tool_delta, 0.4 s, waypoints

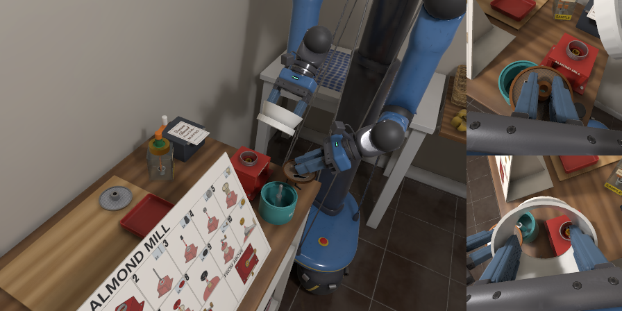R 158 540 783, -39 77 -51, -79 0 61, 69. L 219 625 690, -81 57 10, 12 0 99, 20. Base. Camera 1628, 4 66 75, 100 -6 0

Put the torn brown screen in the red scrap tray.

R500500500500500500512 L496505495501500499480 B500500500
